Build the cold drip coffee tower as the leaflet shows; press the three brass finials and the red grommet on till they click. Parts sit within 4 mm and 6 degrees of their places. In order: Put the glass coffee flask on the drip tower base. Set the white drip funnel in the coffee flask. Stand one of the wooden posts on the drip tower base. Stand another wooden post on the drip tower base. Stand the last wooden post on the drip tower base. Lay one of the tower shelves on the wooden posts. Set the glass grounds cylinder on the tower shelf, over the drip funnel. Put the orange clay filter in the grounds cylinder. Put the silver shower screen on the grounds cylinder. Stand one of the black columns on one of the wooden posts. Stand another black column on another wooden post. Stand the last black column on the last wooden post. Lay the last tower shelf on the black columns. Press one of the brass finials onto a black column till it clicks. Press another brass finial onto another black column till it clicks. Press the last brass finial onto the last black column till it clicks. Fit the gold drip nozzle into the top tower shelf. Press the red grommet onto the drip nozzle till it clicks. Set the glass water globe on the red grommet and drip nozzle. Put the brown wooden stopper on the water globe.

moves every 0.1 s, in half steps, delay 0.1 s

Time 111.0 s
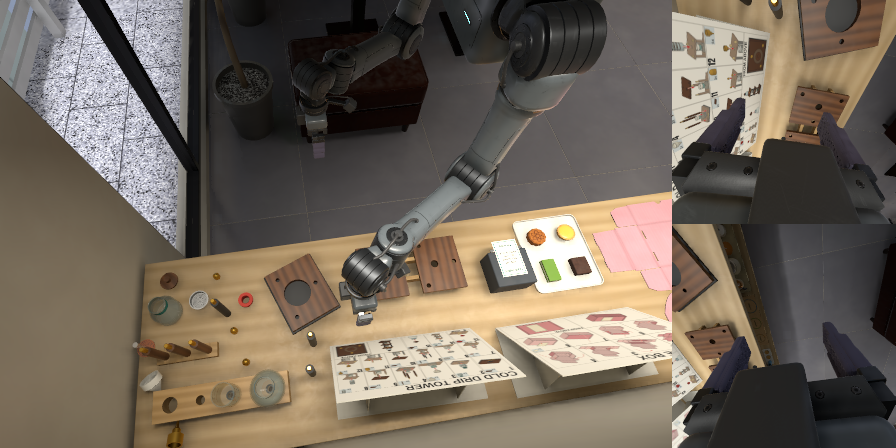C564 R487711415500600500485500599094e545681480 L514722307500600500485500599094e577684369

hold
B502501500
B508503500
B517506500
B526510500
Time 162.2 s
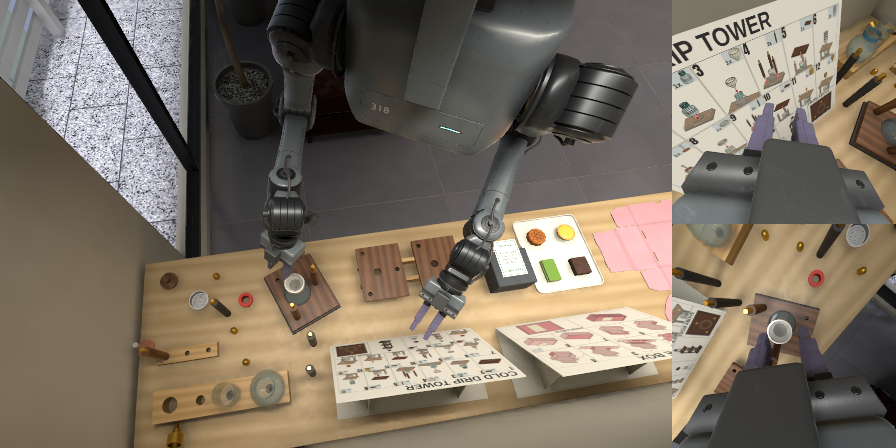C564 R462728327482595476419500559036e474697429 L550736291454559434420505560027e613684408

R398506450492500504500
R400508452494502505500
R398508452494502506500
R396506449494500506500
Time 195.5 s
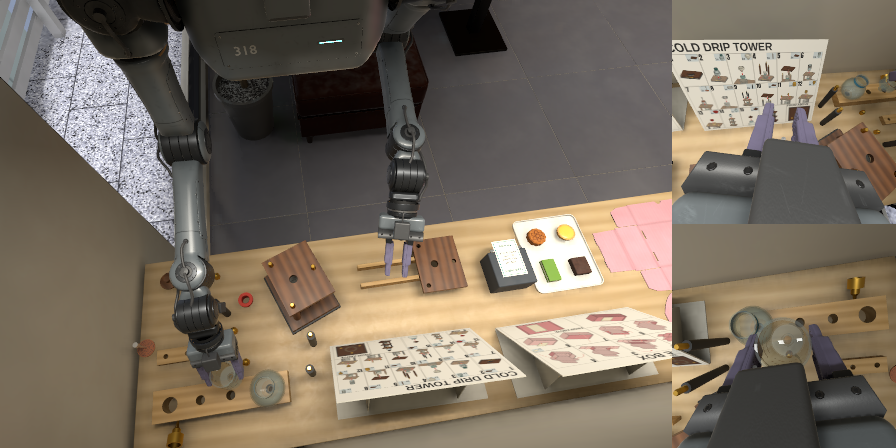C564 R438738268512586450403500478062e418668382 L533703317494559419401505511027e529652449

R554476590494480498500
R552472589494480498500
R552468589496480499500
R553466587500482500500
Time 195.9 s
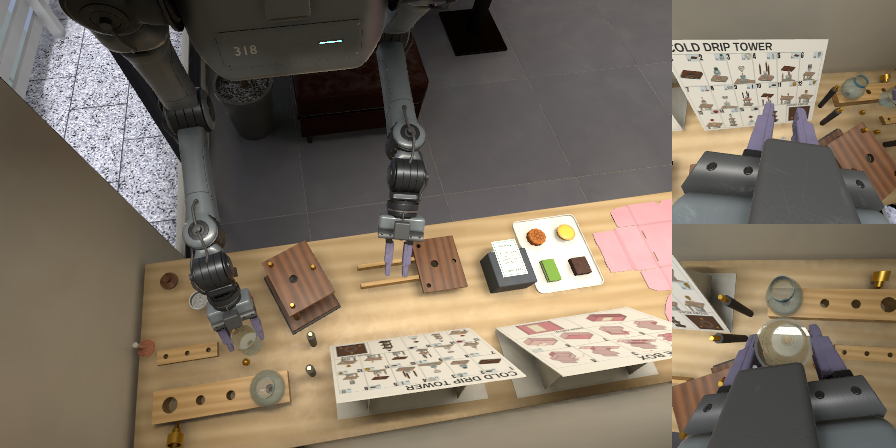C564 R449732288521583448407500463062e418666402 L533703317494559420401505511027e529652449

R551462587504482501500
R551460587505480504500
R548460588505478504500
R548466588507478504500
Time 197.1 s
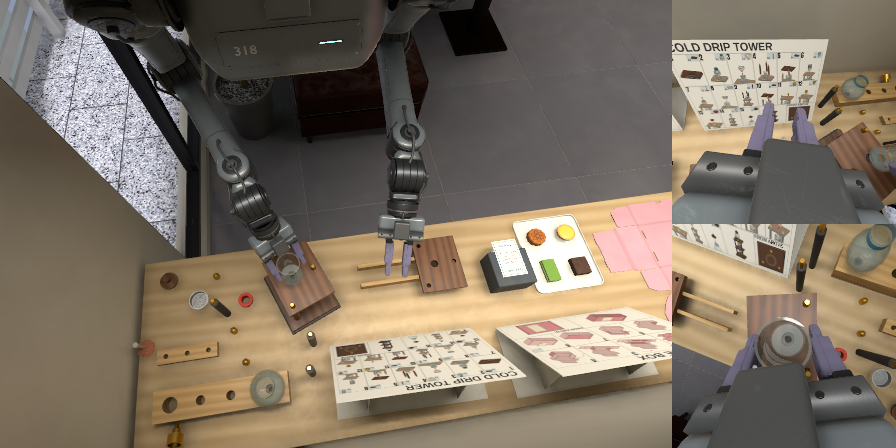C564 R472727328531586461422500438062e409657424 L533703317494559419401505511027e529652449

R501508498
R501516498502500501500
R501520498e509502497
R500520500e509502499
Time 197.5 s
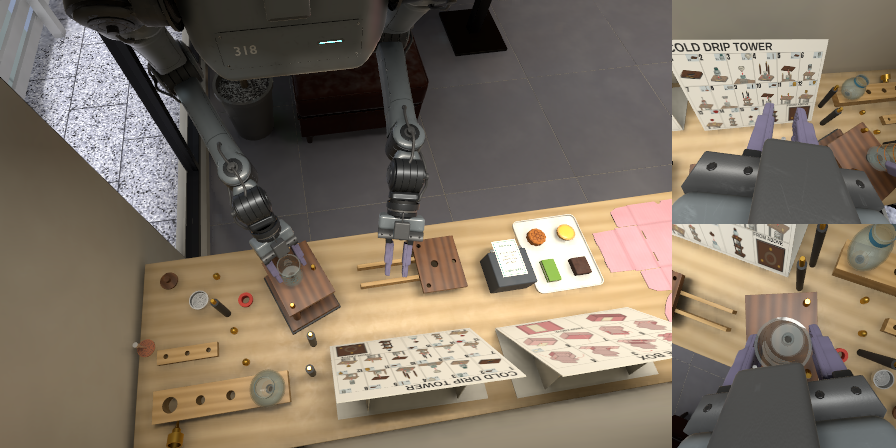C564 R472729327531587461422500438062e410657423 L533703317494559419401505511027e529652449

R499514502
hold
hold
hold
R500516500
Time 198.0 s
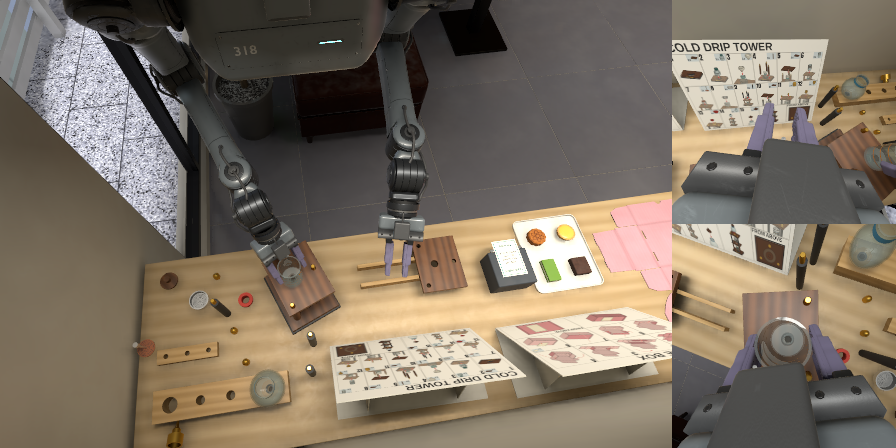C564 R472732327531587462422501438062e411658423 L533703317494559419401505511027e529652449

R500530500
R500522500
hold
R499502502
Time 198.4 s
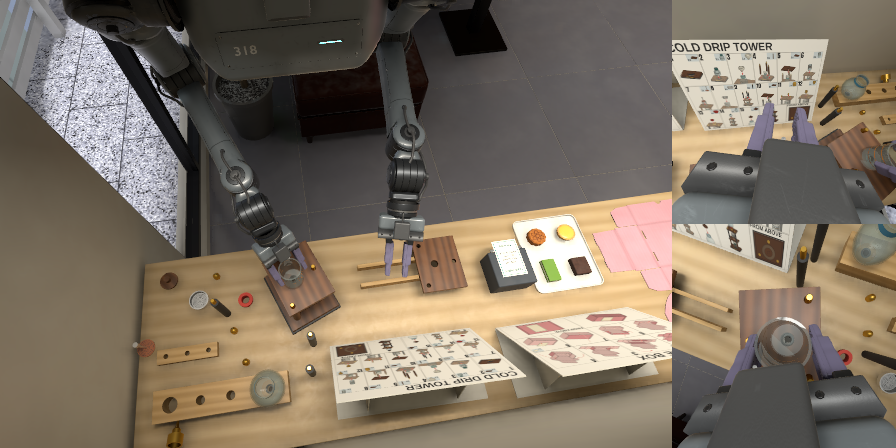C564 R472736327531587461422500438062e411658422 L533703317494559419401505511027e529652449

hold
R500502500500500500511
hold
hold
hold
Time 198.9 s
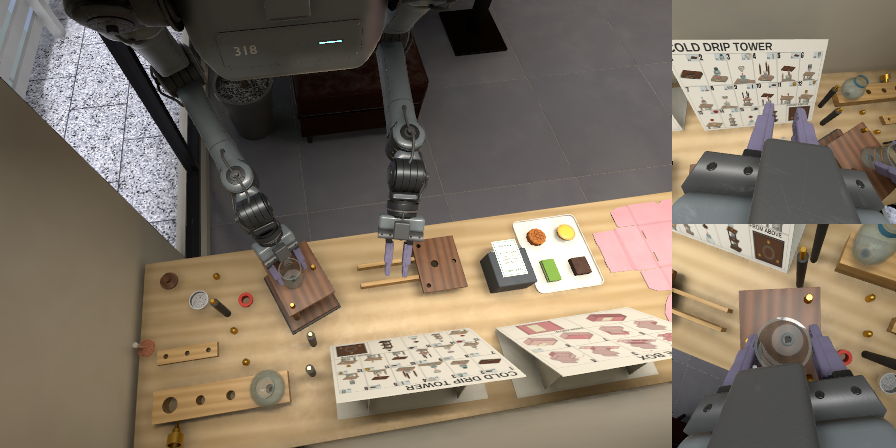C564 R472736327531587461422500438063e411658422 L533703317494559419401505511027e529652449

hold
hold
R500476500
R500452500
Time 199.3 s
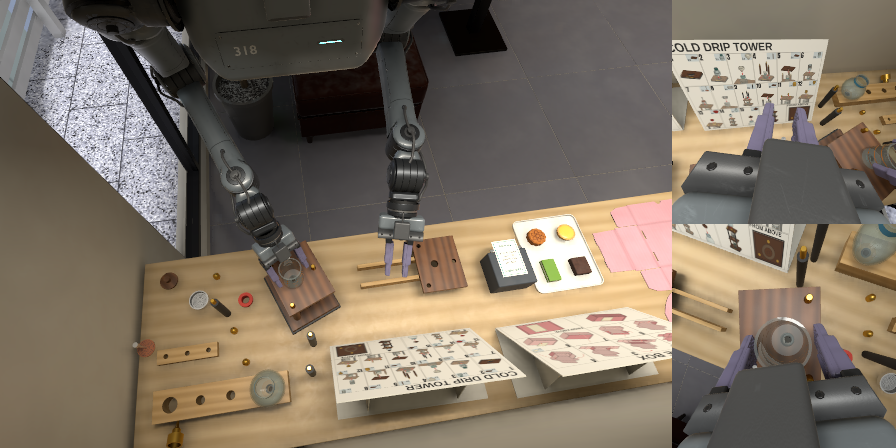C564 R472735327531587461422500438073e411658422 L533703317494559419401505511027e529652449

R500444500
R496442499
R476438495
R454440492
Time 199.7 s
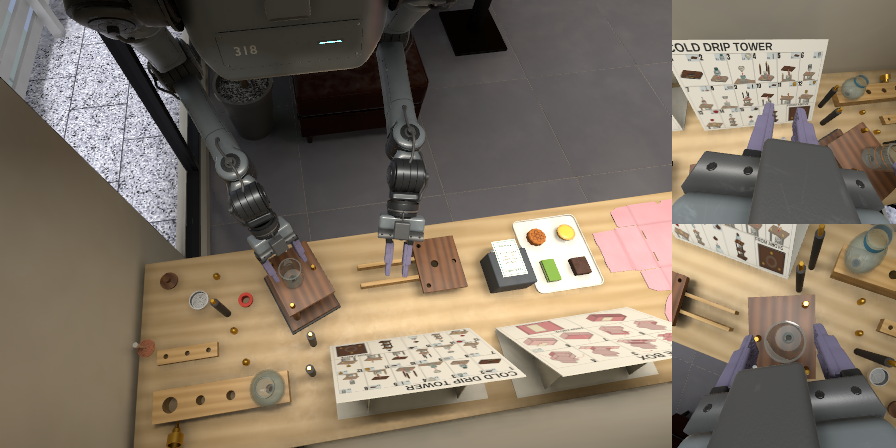C564 R472722327531587461422500438073e410657424 L534703317494559419401505511027e529652449

R438462491502510501500e494482525
R434488490503522499460e507484525
R442504491505530497500e512488521
R449508490504536499500e514492515
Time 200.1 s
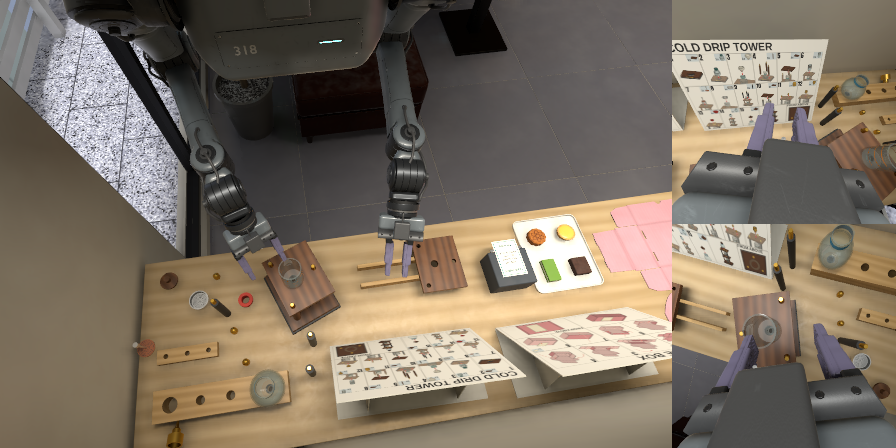C564 R458716325527587459416502446073e408653429 L533703317494559419401505511027e529652449

R449510490504538499500
R442516492504538499500
R434520490504538499500
R430524489505536497500
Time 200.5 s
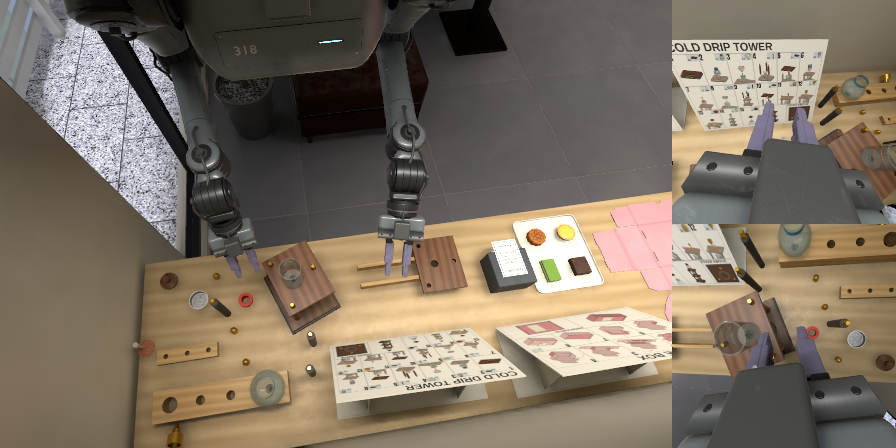C564 R446719323517589457404504472033e412652432 L533703317494559419401505511027e529652449

R426528488505536497500
R422530488506538500500
R421528484506538500500
R424528483505536497500
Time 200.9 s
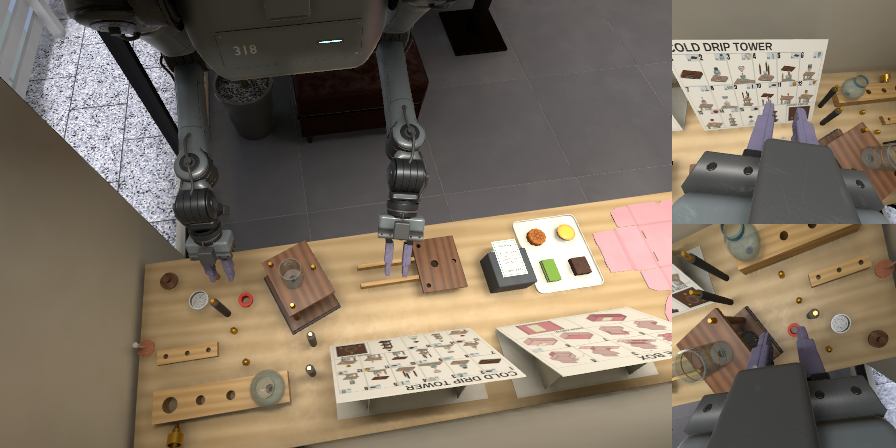C564 R430725321506590457400506501033e416652432 L533703317494559419401505511027e529652449

R424528481505536497500
R426528481504538499500
R429528478504538499500
R432528477504536499500
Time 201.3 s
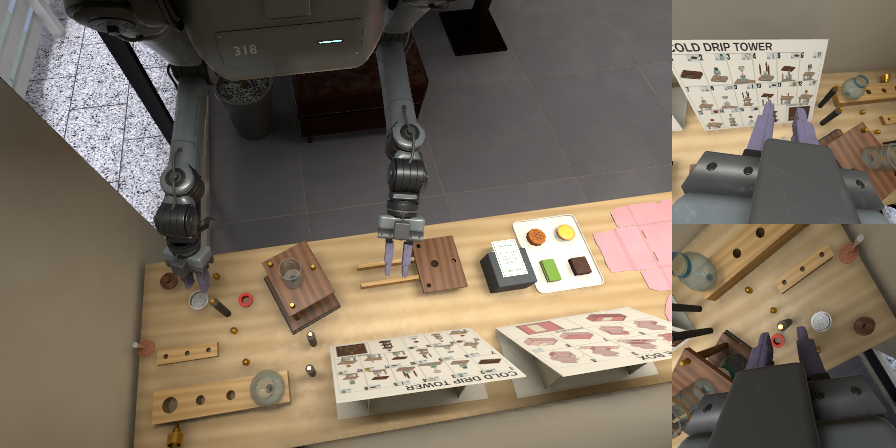C564 R413731317495592460405508529033e421656427 L533703317494559419401505511027e529652449

R432526475506536500500
R433524473507538498500
R436524470505538497500
R438524470504536499500
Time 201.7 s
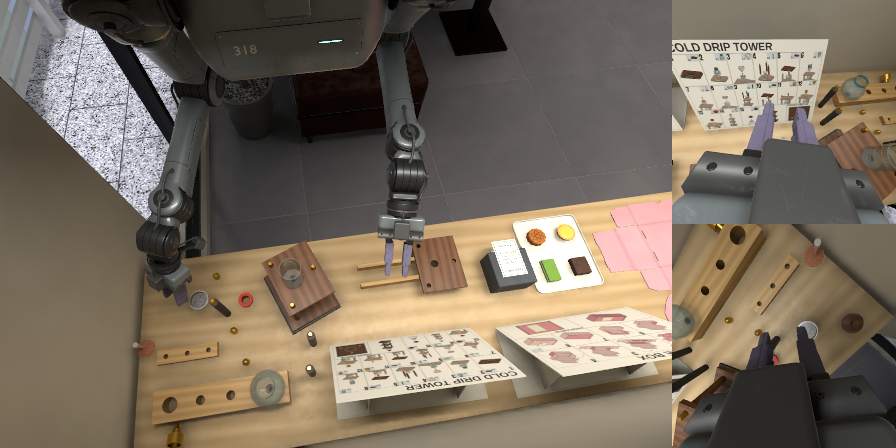C564 R398737311487593467417508555033e423661416 L533703317494559419401505511027e529652449

R440524469504536499500
R442524465504538499500
R446522465507538498500
R447522467507536498500
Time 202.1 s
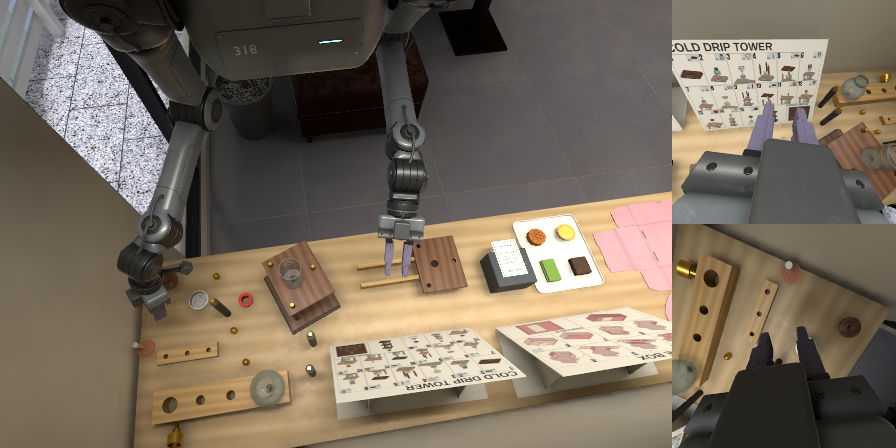C564 R385743304480595475435506576033e422666403 L533703317494559419401505511027e529652449

R453522471504536499500
R458522474504538499500
R463520476506538500500
R467520477507536498500
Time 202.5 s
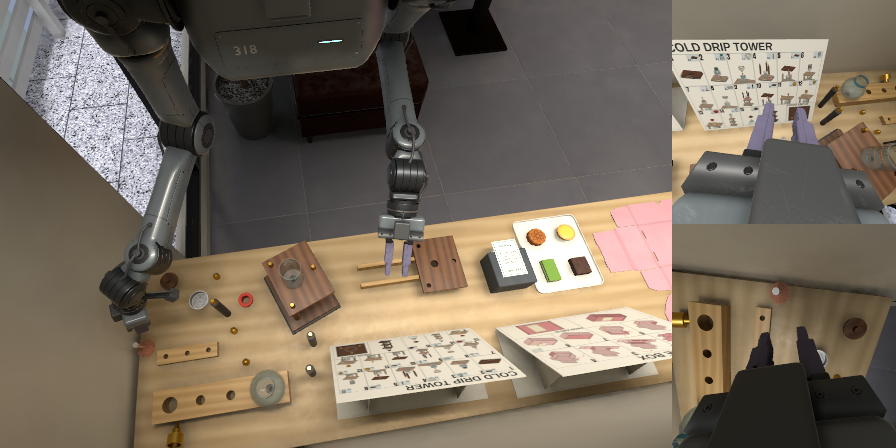C564 R375748298476596486460503591033e418668388 L533703317494559419401505511027e529652449

R467524479505536497500
R467532477504532499500
R459550471504520501500
R456566467
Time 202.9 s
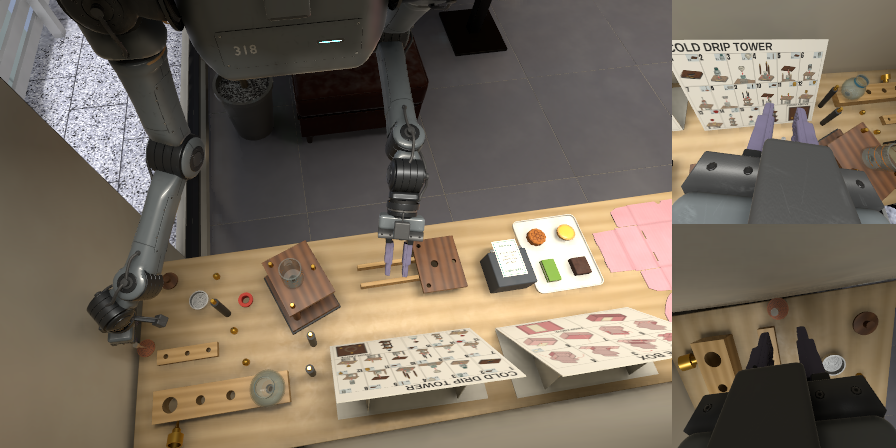C564 R368754293474597496484500599033e415667372 L533703317494559419401505511027e529652449

R469564478
R488552490498498499500
R499530497
hold
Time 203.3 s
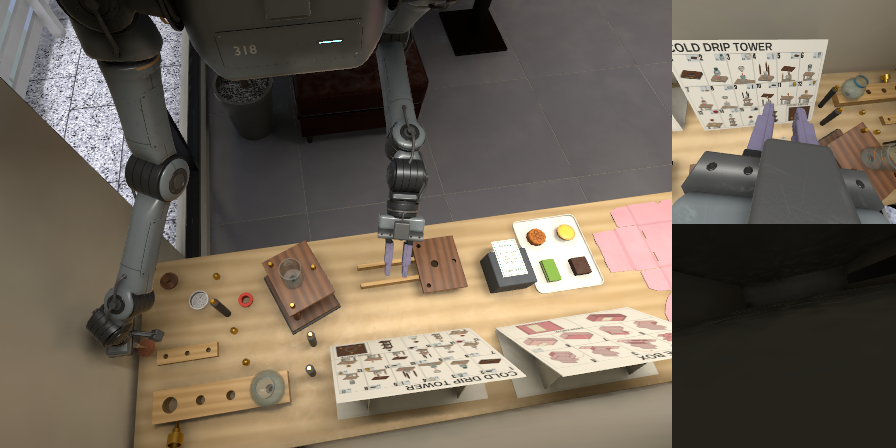C564 R362767289474597496485500599033e410664357 L533703317494559419401505511027e529652449

hold
hold
hold
hold
R501516498
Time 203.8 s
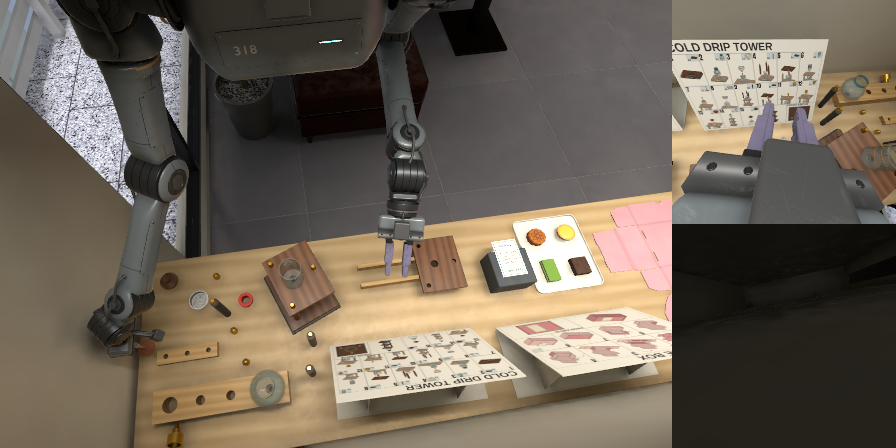C564 R362767289474597496484500599033e410663357 L533703317494559419401505511027e529652449

R501534498
R501536498
R501528498
R500516500
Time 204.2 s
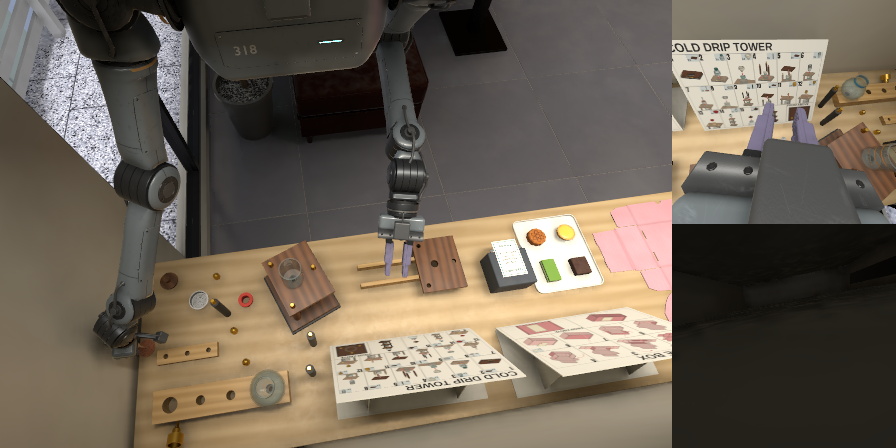C564 R362774288474597496484500599033e408661351 L533703317494559419401505511027e529652449

hold
hold
R500500500500500500467
hold
hold
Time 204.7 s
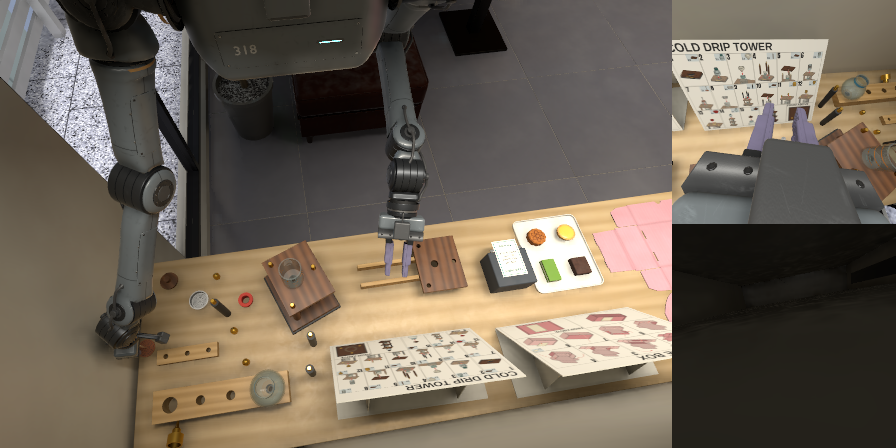C564 R362775288474597496484500599033e406660348 L533703317494559419401505511027e529652449

hold
hold
hold
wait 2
R506476502
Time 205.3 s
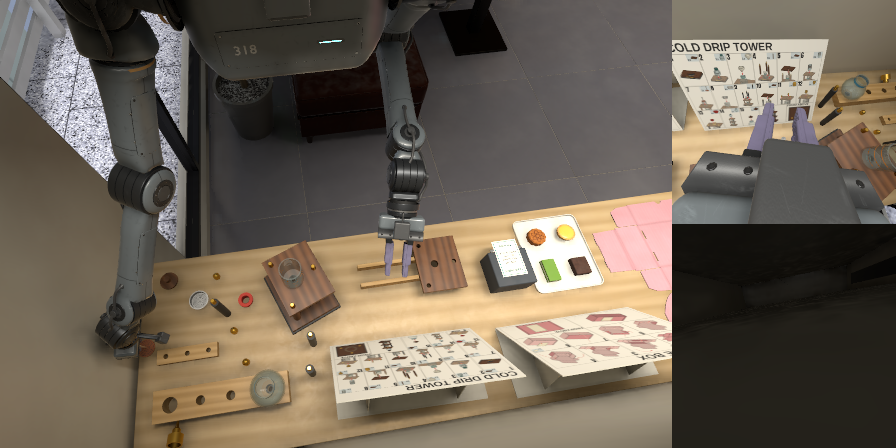C564 R362775288474597496484500599013e406660348 L533703317494559419401505511027e529652449

R513448504
R534430511
R550420513
R559426518500494500500
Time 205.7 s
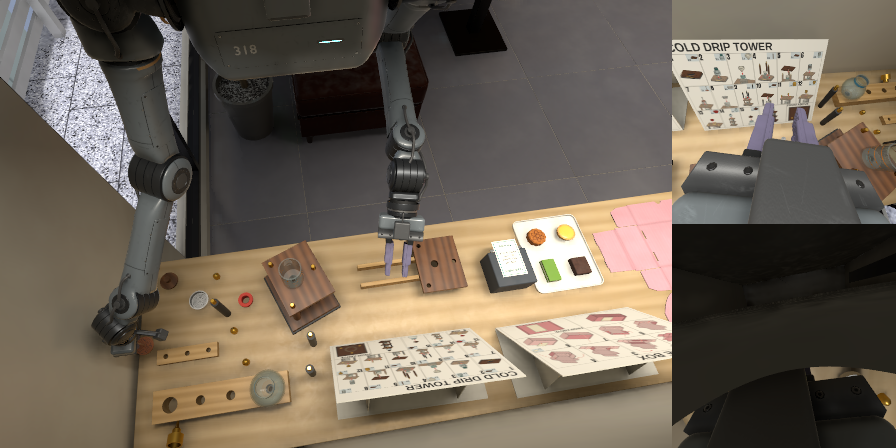C564 R365765289474597496484500599013e413665360 L533703317494559420401505511027e529652449

R561438519502484501500e515514574
R552454516502474501500
R540466512501468498500
R538472512501464498500
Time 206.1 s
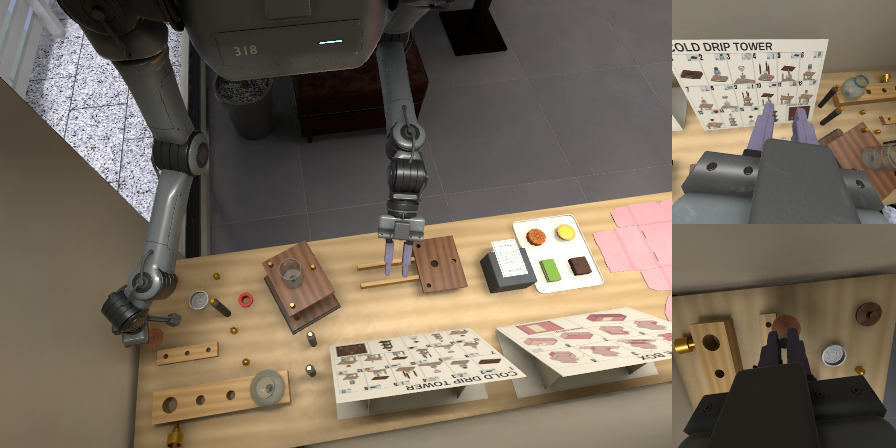C564 R378751293474596493473500596013e417668376 L533703317494559420401505511027e529652449

R545472512500462500500
R550470513500462500500
R552468516500464500500
R555466519500464500500
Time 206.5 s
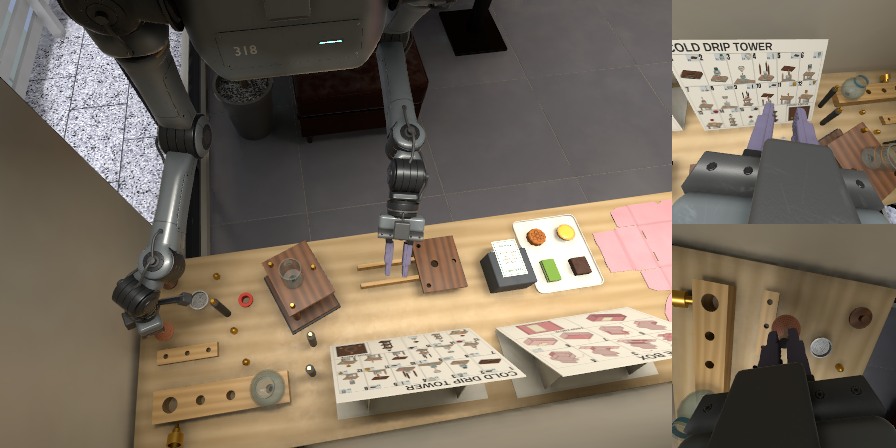C564 R387745295478597486448500585013e417668387 L533703317494559420401505511027e529652449

R561466519500464500500
R563464519501464498500
R562464521501464498500
R562464521500462500500
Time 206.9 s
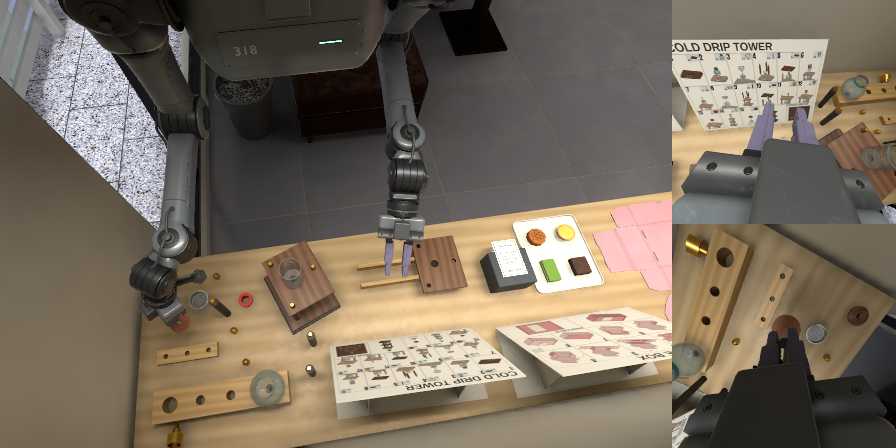C564 R400737300483597481426500568013e415667397 L533703317494559419401505511027e529652449

R562464521500462500500
R562464521500464500500
R564466522500464500500
R566464524500462500500
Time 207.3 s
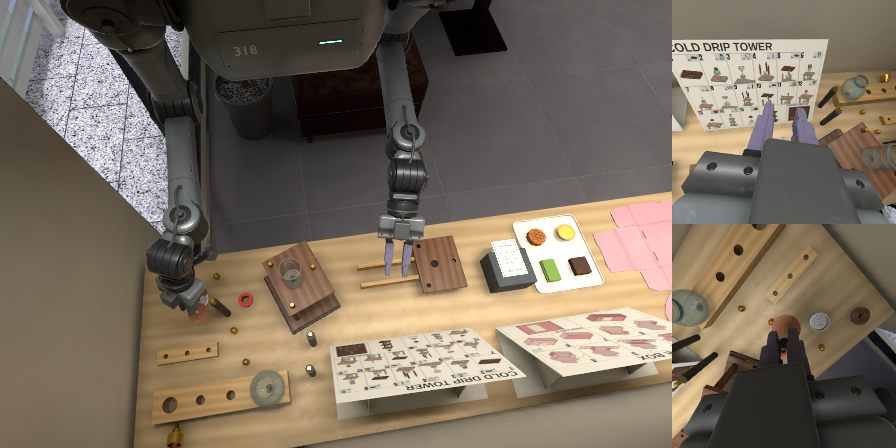C564 R414729304488597477410500544013e410665405 L533703317494559419401505511027e529652449

R566462524501462498500
R566462524501464498500
R568462525500464500500
R565462526500462500500
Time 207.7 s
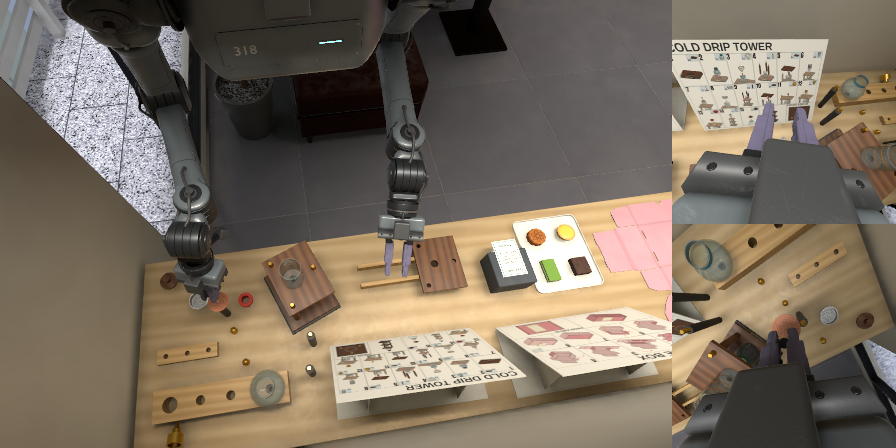C564 R429720310496597474402500517013e403663409 L533703317494559420401505511027e529652449

R565462526500462500500
R567464527500464500500
R563464526500464500500
R559466525501464498500
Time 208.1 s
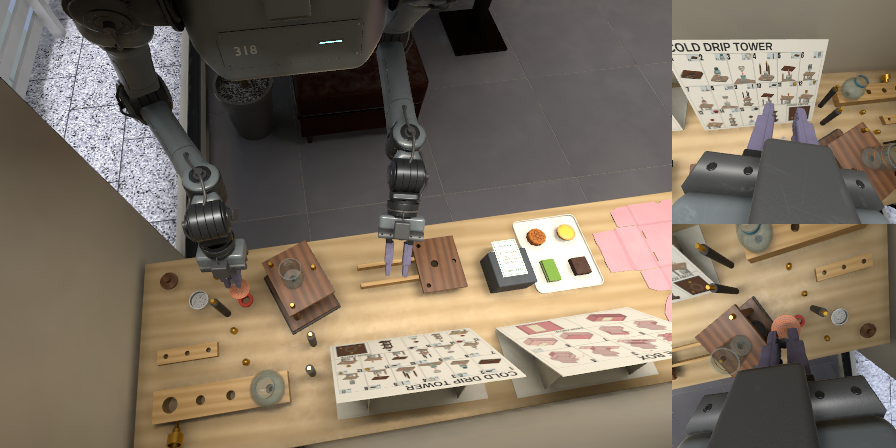C564 R443712316502596474401499489013e393661405 L533703317494559419401505511027e529652449

R556470523503464499500
R550476520502464501500
R545480518500462500500
R539486516500462500500
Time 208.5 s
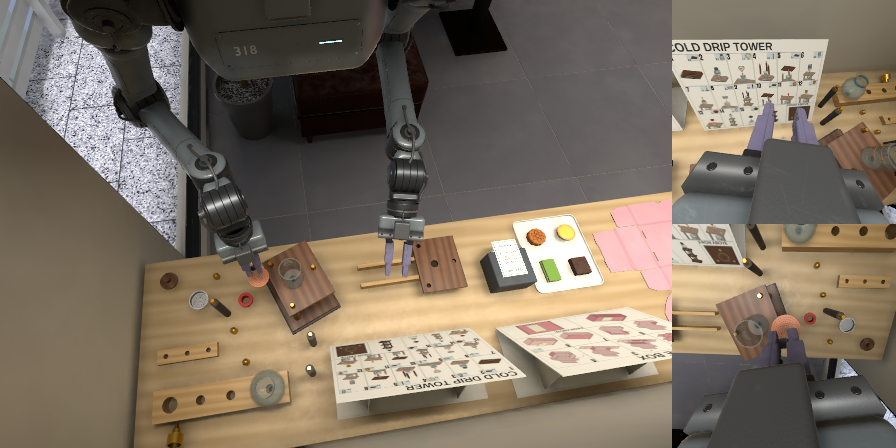C564 R455706321509597476407500462013e393661403 L533703317494559419401505511027e529652449

R538492518501466498500
R550498522501474498500
R561510527500484500500
R544526520499492502500
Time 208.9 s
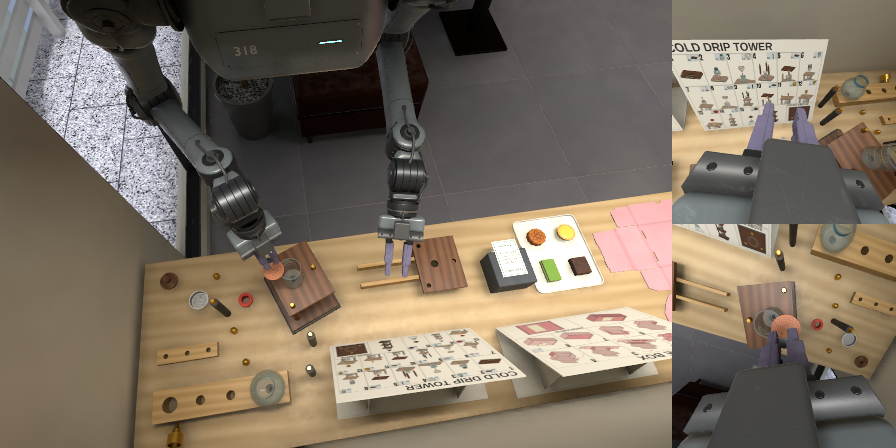C564 R465704325516597480420501440013e398663404 L533703317494559420401505511027e529652449

R522536509
R510526507501500498500
hold
hold
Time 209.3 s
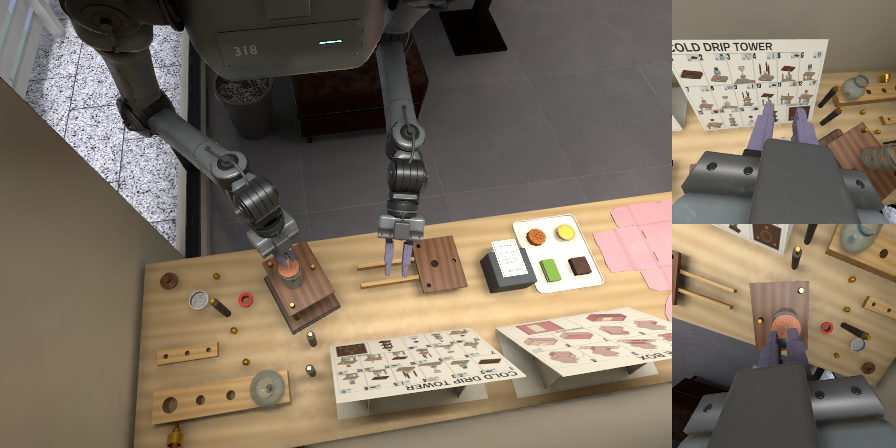C564 R472710328516597480422500437013e396663399 L534703317494559420401505511027e529652449

hold
R501508498
R501518498
R500522500
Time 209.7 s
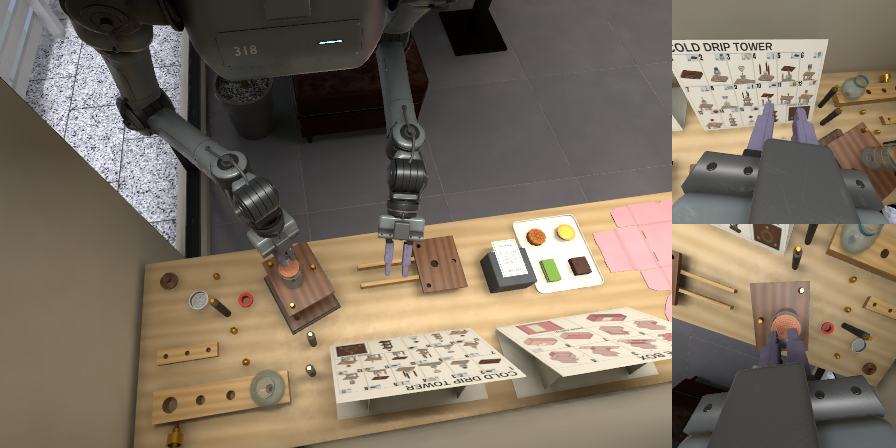C564 R472710328516597480422500437013e396663399 L533703317494559419401505511027e529652449

R500520500
R500512500
hold
hold
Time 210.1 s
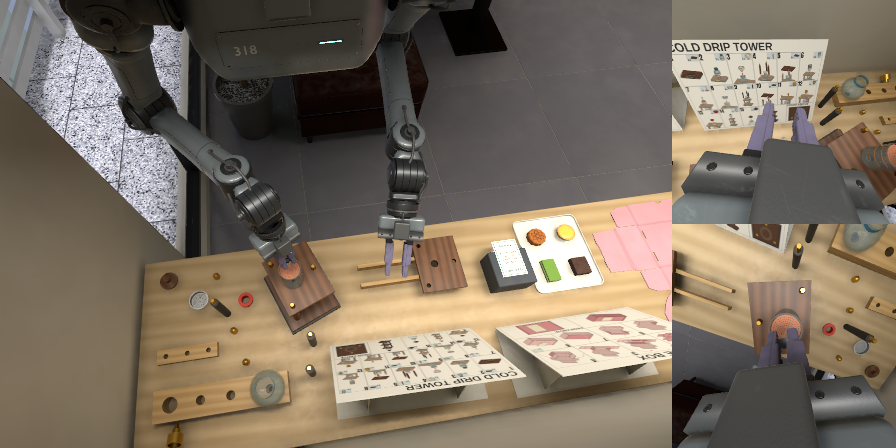C564 R472714328516597480422500437013e396663400 L533703317494559419401505511027e529652449

hold
R500522500
R500548500
R500560500
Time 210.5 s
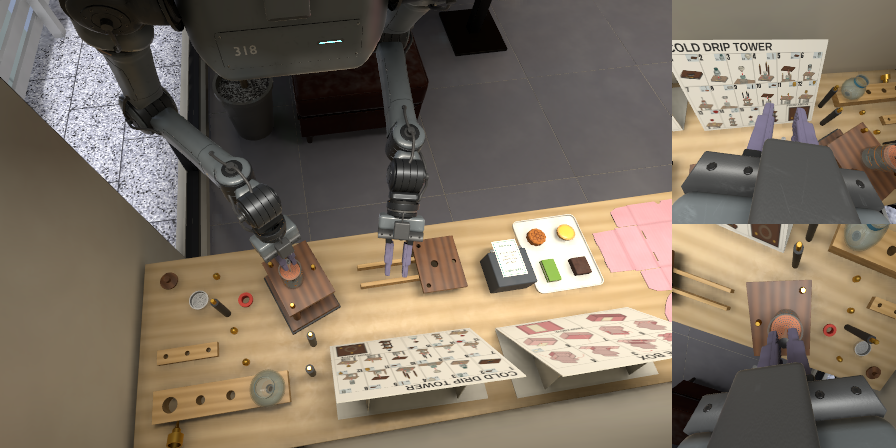C564 R472718328516597480422500437013e397663400 L533703317494559419401505511027e529652449

R500562500
R500554500
R497544501
R498524499
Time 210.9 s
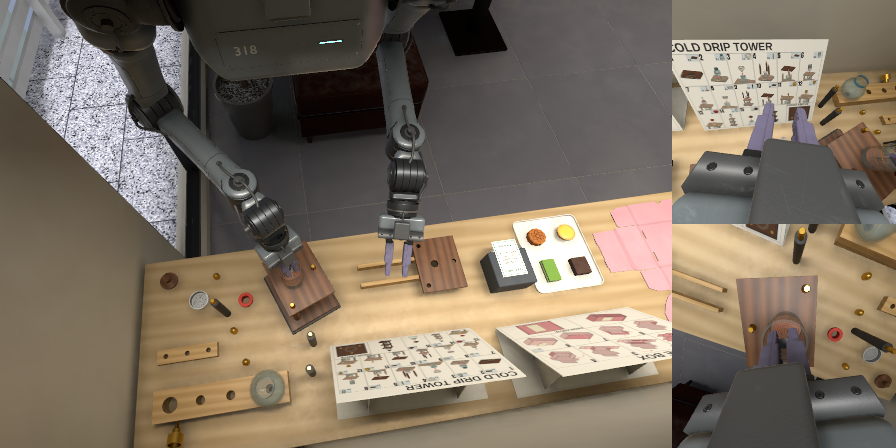C564 R472730328516597480422500437013e399664402 L533703317494559419401505511027e529652449

R500508500
hold
hold
hold
R500502500500500500510
